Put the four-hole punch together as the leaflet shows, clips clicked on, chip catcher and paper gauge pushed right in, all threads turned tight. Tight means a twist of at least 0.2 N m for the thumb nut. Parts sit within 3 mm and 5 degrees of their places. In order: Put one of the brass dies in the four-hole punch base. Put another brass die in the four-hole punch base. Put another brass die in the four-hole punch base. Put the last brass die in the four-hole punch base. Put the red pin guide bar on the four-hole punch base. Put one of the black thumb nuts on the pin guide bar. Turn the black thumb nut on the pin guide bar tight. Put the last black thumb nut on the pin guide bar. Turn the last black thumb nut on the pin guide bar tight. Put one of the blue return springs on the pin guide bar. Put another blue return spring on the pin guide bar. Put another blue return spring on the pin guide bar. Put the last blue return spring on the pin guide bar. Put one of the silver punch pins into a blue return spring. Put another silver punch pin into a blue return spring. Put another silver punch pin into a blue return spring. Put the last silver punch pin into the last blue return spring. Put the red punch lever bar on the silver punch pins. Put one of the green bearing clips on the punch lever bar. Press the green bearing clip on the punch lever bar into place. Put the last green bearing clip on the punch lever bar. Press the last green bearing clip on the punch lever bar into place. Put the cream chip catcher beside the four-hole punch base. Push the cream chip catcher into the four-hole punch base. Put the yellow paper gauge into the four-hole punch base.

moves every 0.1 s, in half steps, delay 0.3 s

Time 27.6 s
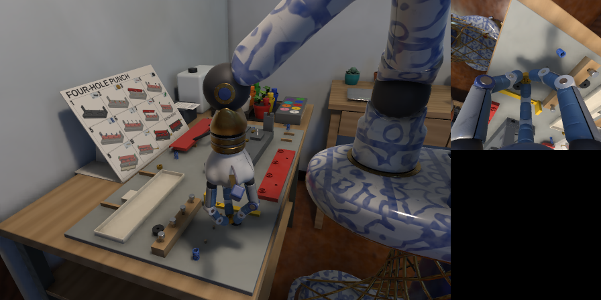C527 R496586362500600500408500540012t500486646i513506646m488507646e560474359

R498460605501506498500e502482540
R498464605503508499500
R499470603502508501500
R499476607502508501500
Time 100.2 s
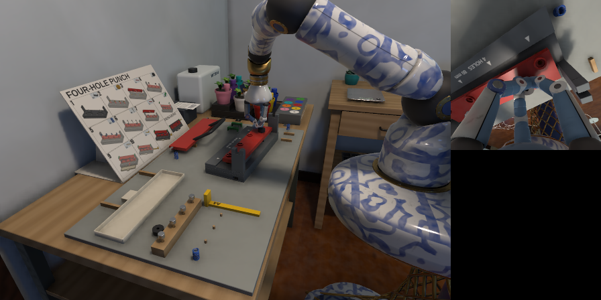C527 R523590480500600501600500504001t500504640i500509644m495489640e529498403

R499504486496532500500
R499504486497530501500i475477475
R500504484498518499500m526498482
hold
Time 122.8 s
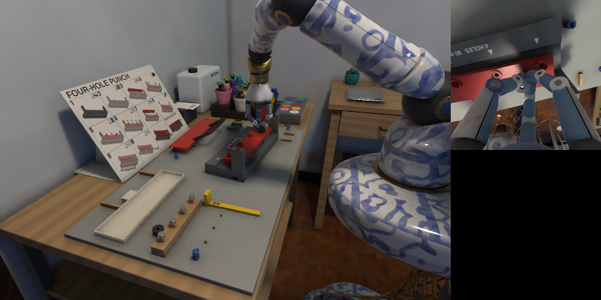C527 R524589480501600502594499533000t500495646i509504647m498509645e531495404

R498500495498530499500
R497500494498530499500
R497500494499520502500
hold
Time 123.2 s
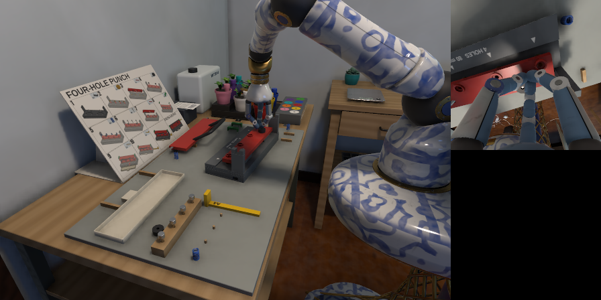C527 R524589480500600502597499523000t500495646i509504647m498510644e531495404

hold
R498496496497500501500i495498497m495493500
R498490496
R498484496497500501500
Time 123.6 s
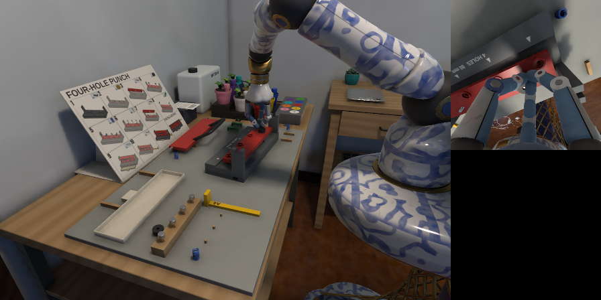C527 R524589480500600502599500511001t500495646i510504647m499510644e530496404

R500482496i496498498
R503480495
R505478491m499496500
R504486493
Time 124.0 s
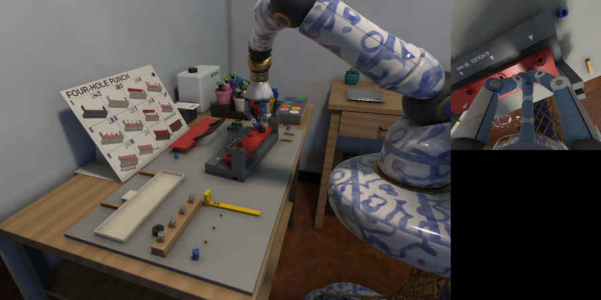C527 R523587480500600500599500511000t500494647i509504646m495506644e531495404

R502496497
Re496506500
hold
hold
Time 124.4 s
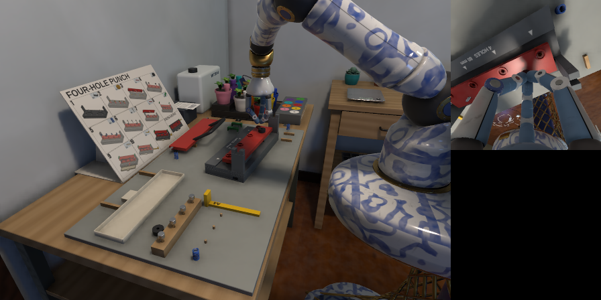C527 R524583478500600500599500511000t500494647i509504646m495506645e532493402

R501500498t500503498
R504502498t500497499i501500499m495499500
R505504496t500487500i510505500m486504501
R506504494t500480500i516509501m481507502
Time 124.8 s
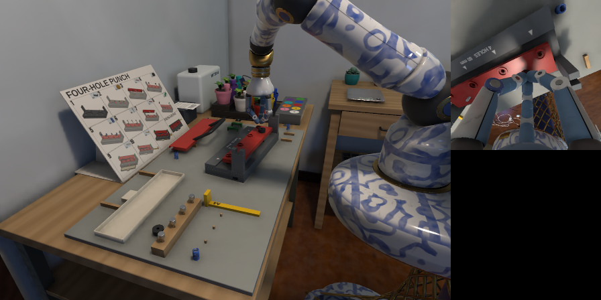C527 R524583478500600500599500511000t500494647i509504646m495506645e532493402

R506504494
R507504495m492505501
R505504496i503502500
R505502496
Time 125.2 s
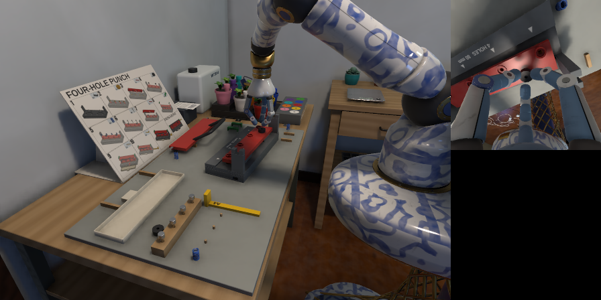C527 R525584477500600500599500511026t500479647i519509647m481510646e532493401

hold
Ri499501500
Rm501500500
hold
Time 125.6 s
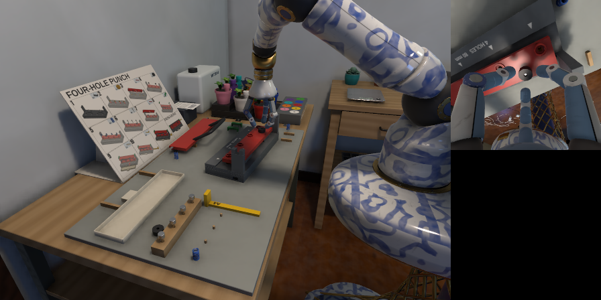C527 R526585476500600500599500511038t500473646i524512647m476513647e532492401

hold
R499508497
R498518495
R500520496
R500518500
R500514500
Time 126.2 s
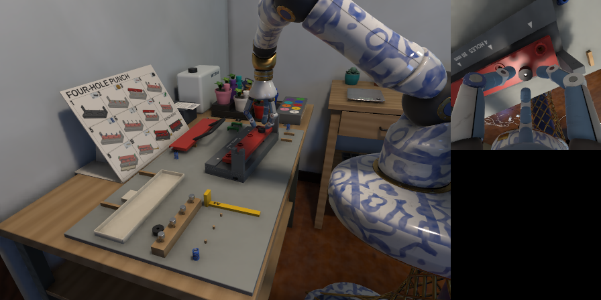C527 R526586476500600500599500511038t500473646i523513647m477513647e532493401

R500510500
hold
R500502500
hold
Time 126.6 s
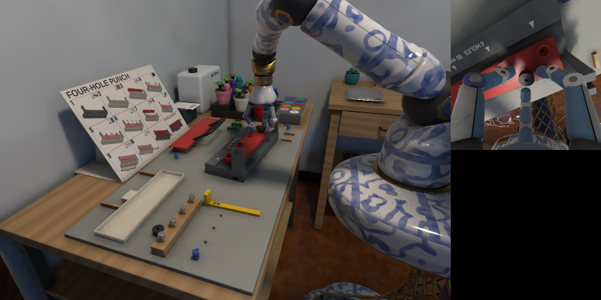C527 R526590476500600500599500511037t500473646i523513647m477513647e531494401

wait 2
Rt500505500i495497500m504498500
hold
Rt500505500i495497500m504498500
Rt500505500i495497500m505498500
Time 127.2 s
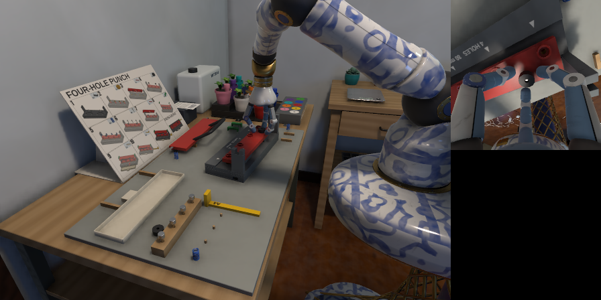C527 R526590476500600500599500511037t500473646i523513647m477513647e531494401

Rt500505500i495497500m504498500
Rt500505500i499499499m504497500
Rt500505500m500499500
Rt500505498i491495496m507496497
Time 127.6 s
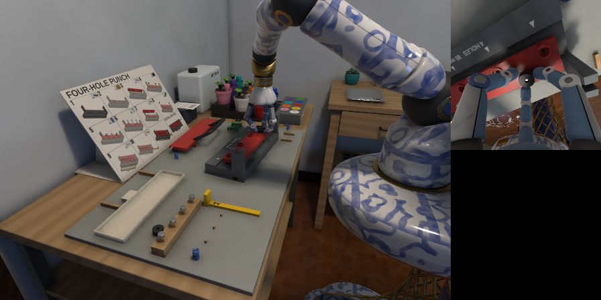C527 R526590476500600500599500511026t500479646i518511647m481511647e531494401

Rt500513493i478488489m519489489
Rt500518489i473485483m524486484
R500500500500506500500t500517490i475485484
R500498500500516500500m522487486
R500498500500526500500i477485485
